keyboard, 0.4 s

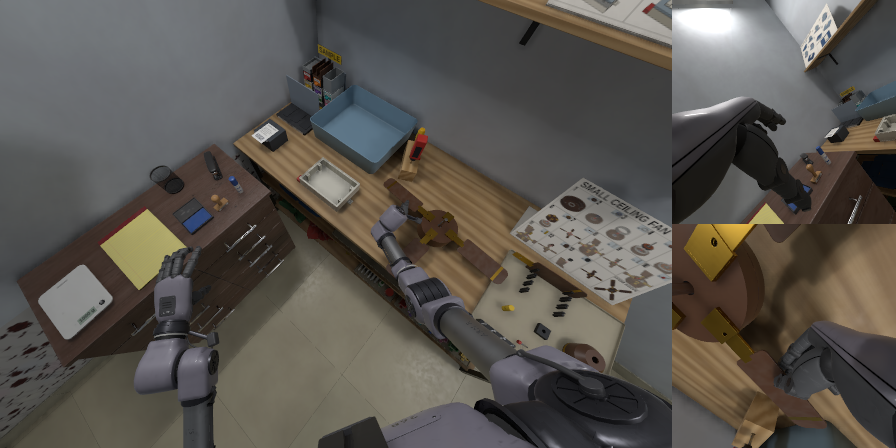R 303 846 470, 50 22 84, -8 98 -21, 0, tips 15 39 124, 21 53 125, 5 52 125, -12 43 56, -28 40 51. L -356 587 128, -10 71 70, 10 71 -70, 96, tips 15 12 123, 26 -105 124, 5 -106 125, -16 -106 122, -40 -102 103. Base. Head -18 66. Camera 915, 0 91 41, 100 0 0

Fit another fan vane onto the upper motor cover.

R> z6 thumb 0 -6 0 index 1 6 0 middle 0 6 0 ring 0 -1 1
